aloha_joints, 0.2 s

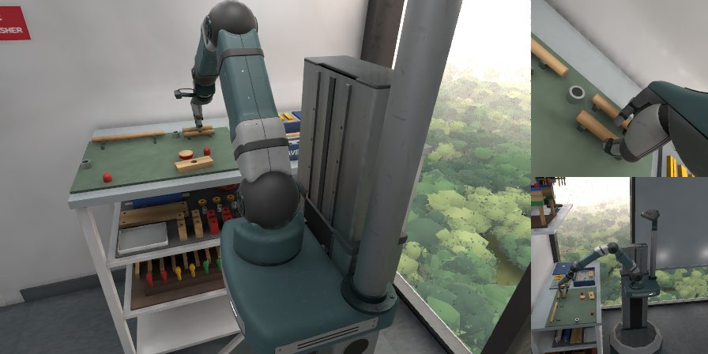R joints 87 31 90 23 4, 110 -642 52, 4 0 -100, 0 -100 0, 14, tips 15 26 124, 16 66 125, 6 44 74. Torso joints 472. Base. Camera 221 479 460, -27 -83 -49, -95 31 1
[1.520, 0.535, 1.570, 0.393, 0.063, 0.14, 0.015, 0.026, 0.124, 0.016, 0.066, 0.125, 0.006, 0.044, 0.074, 0.472, 0.000, 0.000, 0.000]

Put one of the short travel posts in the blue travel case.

[1.519, 0.552, 1.591, 0.354, 0.063, 0.15, 0.016, 0.026, 0.124, 0.016, 0.067, 0.125, 0.006, 0.044, 0.074, 0.472, 0.000, 0.000, 0.000]
